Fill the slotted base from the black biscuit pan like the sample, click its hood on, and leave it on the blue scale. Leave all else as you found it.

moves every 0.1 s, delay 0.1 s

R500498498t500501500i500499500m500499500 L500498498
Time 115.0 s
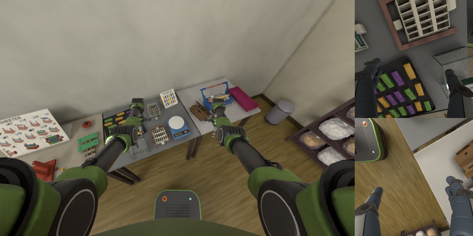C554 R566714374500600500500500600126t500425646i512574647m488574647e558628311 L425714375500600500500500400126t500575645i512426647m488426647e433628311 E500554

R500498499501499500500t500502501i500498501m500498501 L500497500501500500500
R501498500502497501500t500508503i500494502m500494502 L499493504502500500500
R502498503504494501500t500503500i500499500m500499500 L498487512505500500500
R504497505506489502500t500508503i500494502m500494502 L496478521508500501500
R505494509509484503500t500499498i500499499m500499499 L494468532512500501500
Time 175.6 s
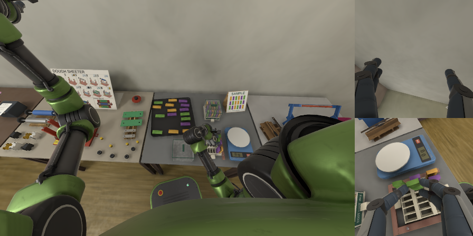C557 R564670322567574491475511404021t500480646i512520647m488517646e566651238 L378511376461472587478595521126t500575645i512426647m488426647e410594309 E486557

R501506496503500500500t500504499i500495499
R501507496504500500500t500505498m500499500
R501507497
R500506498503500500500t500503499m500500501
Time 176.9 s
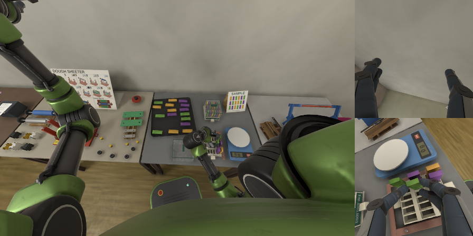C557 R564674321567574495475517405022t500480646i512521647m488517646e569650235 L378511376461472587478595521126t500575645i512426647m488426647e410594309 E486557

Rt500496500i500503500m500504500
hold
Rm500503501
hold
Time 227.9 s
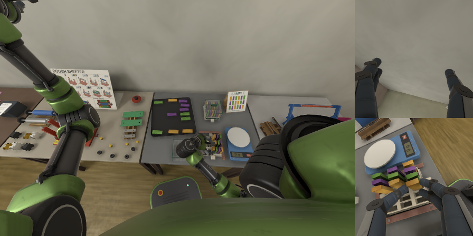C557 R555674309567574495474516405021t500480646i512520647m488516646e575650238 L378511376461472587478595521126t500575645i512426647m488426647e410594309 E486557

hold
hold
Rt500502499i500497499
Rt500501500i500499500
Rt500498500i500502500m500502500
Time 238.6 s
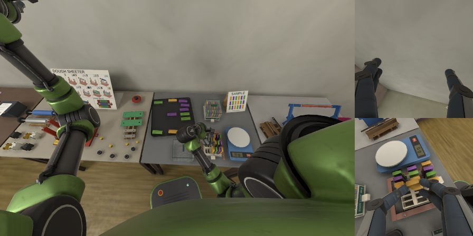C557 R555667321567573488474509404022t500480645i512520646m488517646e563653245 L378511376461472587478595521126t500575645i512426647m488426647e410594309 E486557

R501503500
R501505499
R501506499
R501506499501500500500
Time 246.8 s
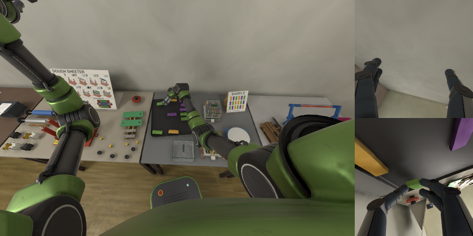C557 R476682404439579493486480403022t500480646i512520647m488517646e534638309 L376514374461472588478595521126t500575645i512426647m488426647e408598308 E486557

R550481447499501472500t500505498m500498499
R554482443499501472500t500505498i500492498
R556483441498500472500t500506498m500498500
R557485440498500473500
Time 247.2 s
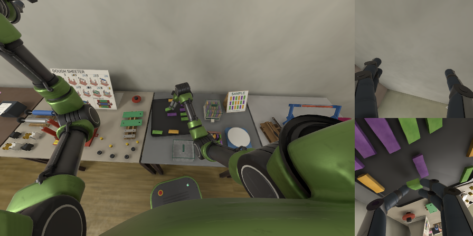C557 R493677387466594493479486403020t500481645i512521647m488516645e536646297 L376514374461472588478595521126t500575645i512426647m488426647e408598308 E486557

R557486440498500474500
R557488440498500474500i500491498
R557489440498500474500
R558490440498500473500
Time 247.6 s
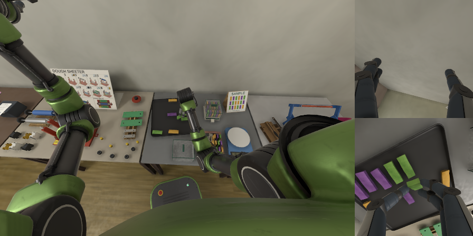C557 R512672367495600492475491404019t500482645i512521647m488514645e540652284 L376514375461472588478595521126t500575645i512426647m488426647e408598308 E486557

R558492440498500472500
R558493440498500471500
R557495442498501470500
R556497445498501468500
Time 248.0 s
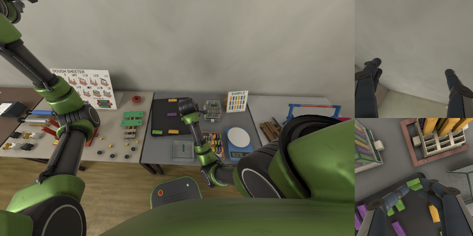C557 R532670348525596491473498404019t500482645i512521647m488514645e545656269 L376514375461472588478595521126t500575645i512426647m488426647e408598308 E486557

R550500452498501468500i500490497m500499500
R542502462498500471500
R531504474499500476500
R522505483499500482500t500504499i500491497m500501500
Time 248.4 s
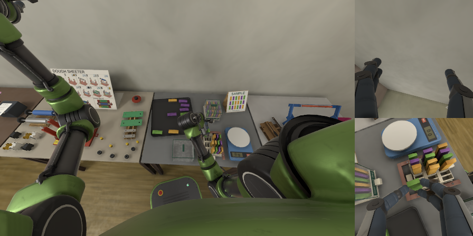C557 R552666334558581490474507404018t500482645i512521647m488514645e556654254 L378511376461472587478595521126t500575645i512426647m488426647e410594309 E486557

R514505490499500488500t500502500i500493498m500503501
R508503495t500501500
R504502498t500502500i500494498
hold
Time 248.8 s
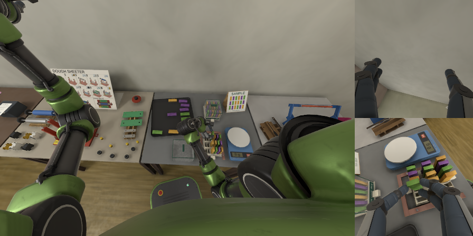C557 R556667332566574489474509404021t500480645i512520647m488516646e558654251 L378511376461472587478595521126t500575645i512426647m488426647e410594309 E486557

hold
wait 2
R500500500
R500501500
R500503500
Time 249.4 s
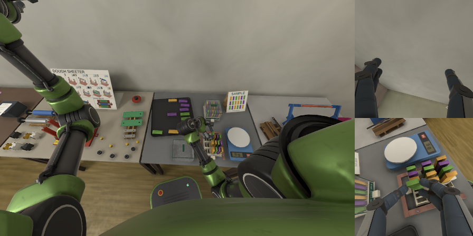C557 R556667332567574489474509404021t500480646i512520647m488516646e558654251 L378511376461472587478595521126t500575645i512426647m488426647e410594309 E486557

R500505499
R500506499501500500500
R500506498
R500506498502500500500
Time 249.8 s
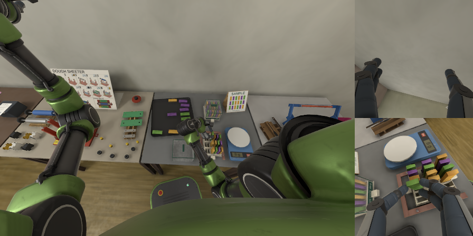C557 R556669332567574490474509404021t500480646i512520647m488516646e558654251 L378511376461472587478595521126t500575645i512426647m488426647e410594309 E486557

R501506497503500500500
R501506497503500500500
R501499499500500500500t500505498
Rt500506498m500500499
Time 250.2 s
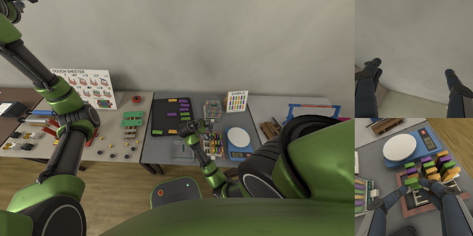C557 R556671331567574492475512404019t500481646i512518646m488516646e559654249 L378511376461472587478595521126t500575645i512426647m488426647e410594309 E486557

Rm500499500
R500498500500500500500
Ri500499500m500499500
Rt500501500
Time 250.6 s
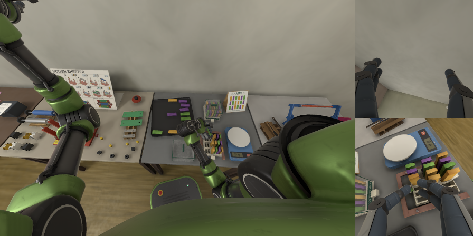C557 R553673330567574490474511404013t500485644i512515645m488516646e556657248 L376514375461472588478595521126t500575645i512426647m488426647e408598308 E486557

Rt500496502i500502502m500501501
hold
Rt500497501i500502501
hold
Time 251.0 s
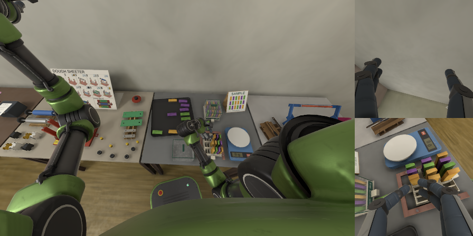C557 R555670332567574491474511404017t500482646i512517647m488517647e559654250 L378511376461472587478595521126t500575645i512426647m488426647e410594309 E486557

hold
R501500499
hold
R501499499501500500500t500496500i500504500m500504500
R498496499t500493500i500507500m500507500
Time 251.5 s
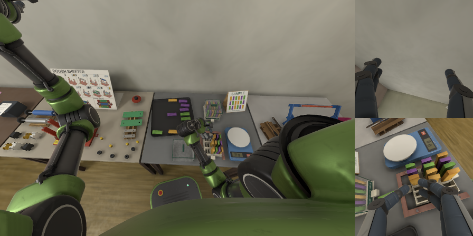C557 R556670332567574491474511404017t500482645i512517647m488517647e559654250 L378511376461472587478595521126t500575645i512426647m488426647e410594309 E486557

R495491499501501501500
R496487500504504503500
R498486501507509506500
R502487504512515509500
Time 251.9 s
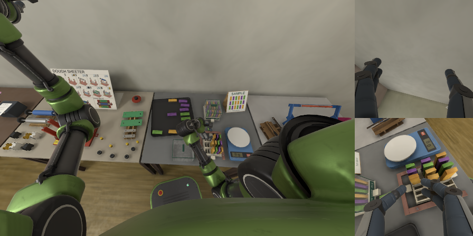C557 R554668332566575491473513404030t500476646i512523647m488523647e558654251 L378511376461472587478595521126t500575645i512426647m488426647e410594309 E486557

R504489507516520512500
R506493510519524514500
R508496513520526515500
R509499516521527516500
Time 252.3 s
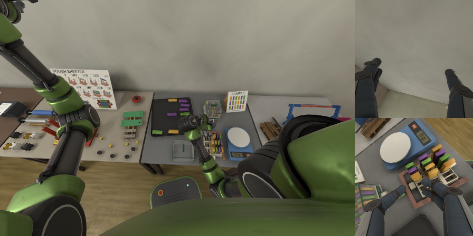C557 R555664334554584492453522415031t500475646i512524647m488524647e556654254 L378511376461472587478595521126t500575645i512426647m488426647e410594309 E486557

R509502518522527516500
R510505519522527516500
R510508520522527516500
R511510520521527516500
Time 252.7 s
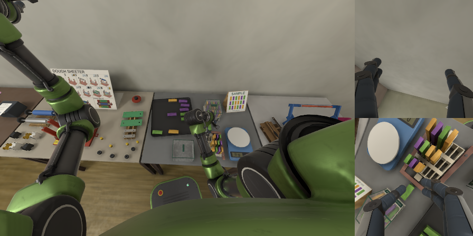C557 R555669338536593499424529441031t500475646i512524647m488524647e551658255 L376514375461472588478595521126t500575645i512426647m488426647e408598308 E486557

R510512520521527516500
R510513520522527516500
R510515520522527516500
R509516518522528516500
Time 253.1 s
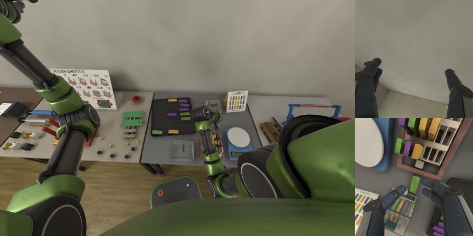C557 R558673345520597514406523475031t500475646i512524647m488524647e551658257 L376514375461472588478595521126t500575645i512426647m488426647e408598308 E486557

R509517517522528516500
R508516514521527516500
R507516512520525515500
R505515508518523513500
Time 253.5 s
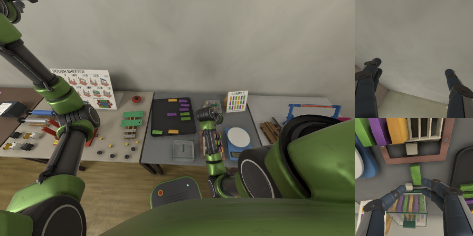C557 R561678352509594534401506510031t500475646i512524647m488524647e551658255 L376514375461472588478595521126t500575645i512426647m488426647e408598308 E486557

R504513506516519511500
R502511503512515509500
R501509501508510506500
R501506500505506504500
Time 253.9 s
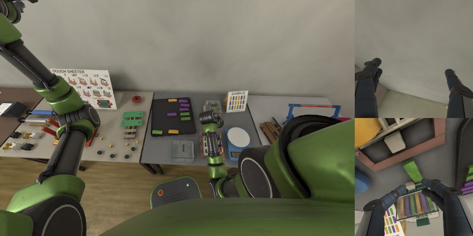C557 R562683355507587549406489532031t500475646i512524647m488524647e552658251 L376514375461472588478595521126t500575645i512426647m488426647e408598308 E486557

R501503500
hold
hold
hold
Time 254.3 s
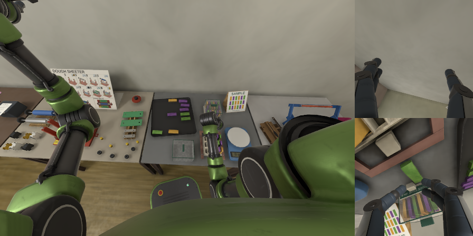C557 R564681357506585552408484536031t500475646i512524647m488524647e555654252 L378511376461472587478595521126t500575645i512426647m488426647e410594309 E486557

R500501499500499500500t500499500i500501500m500501500
R499504498500498500500
R498510497499497500500t500499500
R497515496499496500500
R497517497
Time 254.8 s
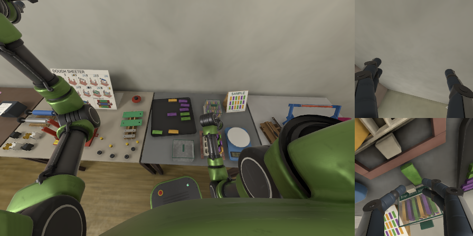C557 R562686355505585552408484535033t500474646i512524647m488524647e552658249 L376514375461472588478595521126t500575645i512426647m488426647e408598308 E486557

R498515498t500504500i500495500m500495500
R500511499t500505500i500494500m500494500
R501507499t500505500i500494500m500494500
Rt500501500i500499500m500498500
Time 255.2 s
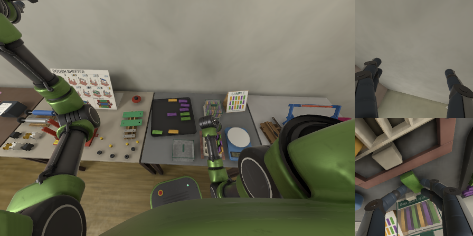C557 R563687357504585552407485532025t500478645i512520647m488520647e555654249 L378511376461472587478595521126t500575645i512426647m488426647e410594309 E486557

R500503499t500503499i500497499m500497499
R500503499500500501500t500506498i500494498m500495498
Rt500507498i500493498
Ri500493498m500496499
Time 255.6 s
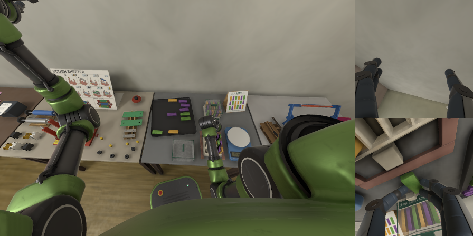C557 R563688357504585552407485532021t500480645i512520647m488516646e555654249 L378511376461472587478595521126t500575645i512426647m488426647e410594309 E486557

hold
Ri500492498
hold
R500500499
R500496499
R499491499500498500500
R498486499500494500500t500504499
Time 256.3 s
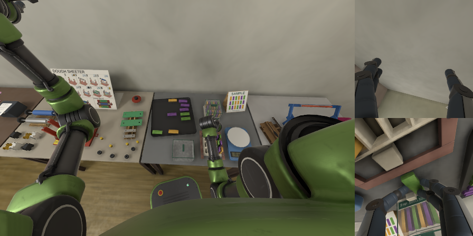C557 R563688357503585552407484532019t500481645i512520647m488513645e555654249 L378511376461472587478595521126t500575645i512426647m488426647e410594309 E486557

R494484499500489500500t500502500i500494498m500502501
R490485499500484500500t500501500m500503501
R483487499500481500500
R477488500500478500500i500495499
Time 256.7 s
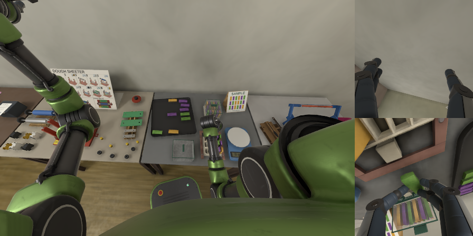C557 R559687354499585552404484523020t500480645i512520647m488514646e552657246 L376514375461472588478595521126t500575645i512426647m488426647e408598308 E486557

R470490500500476500500
R465492500501475500500
R461494500501475501500
R458496500501475501500
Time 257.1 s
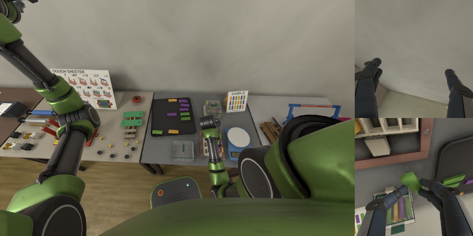C557 R552680357485586550401484497021t500479645i512520647m488515646e556653246 L378511376461472587478595521126t500575645i512426647m488426647e410594309 E486557

R457499500500475501500
R456501500500476500500
R456503501500476500500
R457504501500475500500
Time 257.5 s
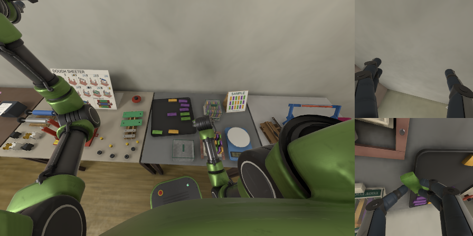C557 R537679357471585543406484469021t500479645i512520647m488516646e557653247 L378511376461472587478595521126t500575645i512426647m488426647e410594309 E486557

R460506501500475501500t500503499
R463507500500475501500
R468509500500476501500
R474510500501478500500
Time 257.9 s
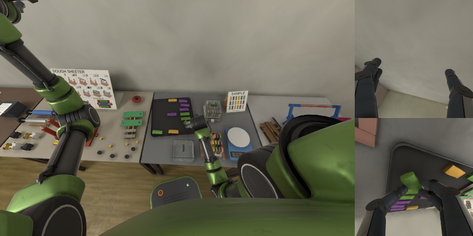C557 R523681357460585533419484444021t500480645i512520647m488516646e557654249 L378511376461472587478595521126t500575645i512426647m488426647e410594309 E486557

R481510500501481500500
R486510500501484500500
R491508500500489501500
R496507500500493501500
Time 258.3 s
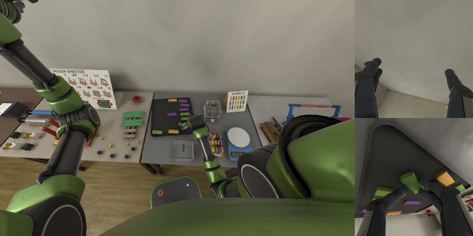C557 R515685357454585523434484427021t500480645i512520647m488516646e556654251 L378511376461472587478595521126t500575645i512426647m488426647e410594309 E486557

R499504500500496501500
R500502499500498500500
R500501499
hold
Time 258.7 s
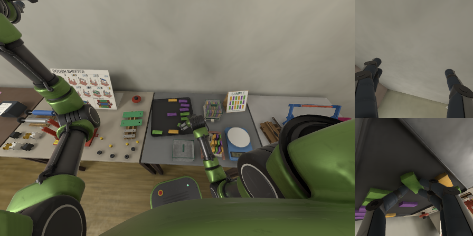C557 R512690355452585521439484423021t500480645i512520647m488516646e553657249 L376514375461472588478595521126t500575645i512426647m488426647e408598308 E486557

hold
Rt500502500i500496499
Rt500501500i500499500
Rt500499500i500501500m500501500
Rt500497500i500502500m500503500
Rt500496500i500503500m500504500
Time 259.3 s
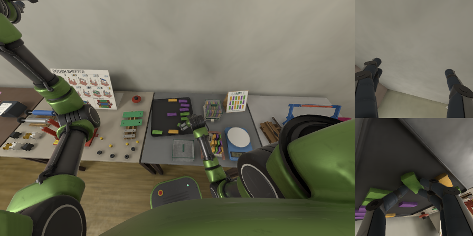C557 R513687357452585520439484422022t500480645i512521647m488516646e556654252 L378511376461472587478595521126t500575645i512426647m488426647e410594309 E486557

Rt500495500i500503500m500504500
Rt500495501m500503500
Rt500495501
R501500499m500500501
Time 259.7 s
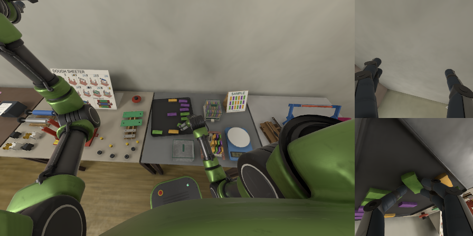C557 R513687357452585520439484422029t500477644i512525647m488520646e556654252 L378511376461472587478595521126t500575645i512426647m488426647e410594309 E486557

R502498499500500501500m500499500
R503495499501499502500t500496501m500499500
R505491498502498505500
R508488497504497509500t500501500m500503500
R513487495505495512500i500499499
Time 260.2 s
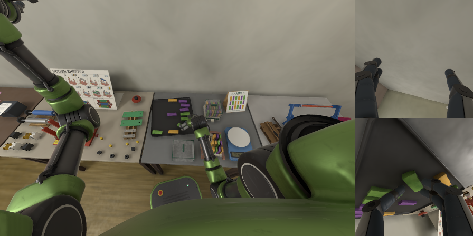C557 R512689355449583521440483421032t500473645i512525647m488520646e553657248 L376514375461472588478595521126t500575645i512426647m488426647e408598308 E486557

R516488494506495514500t500502500
R515490494506495514500
R512492496505496513500m500501500
R508495497504497510500
